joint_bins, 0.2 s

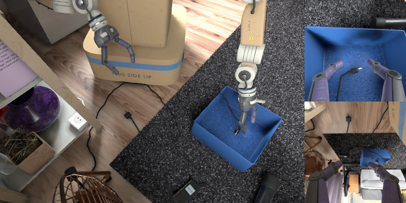R joints 46 17 -61 105 -34 -54 -41, 404 29 296, 36 53 -77, -83 56 0, 64, tips 0 -41 146, 0 40 146. L joints 64 35 -119 33 -3 -13 -104, 474 548 89, 43 31 -85, 78 -60 18, 60, tips 0 39 146, 0 -38 146. Torso joints 27. Camera 902 217 792, -57 -10 -82, -15 99 -1

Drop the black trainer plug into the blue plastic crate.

128 128 128 128 128 128 128 130 128 128 128 128 128 128 134 136 127 146 127 120 127 156 128 136 128 128 120 128 128
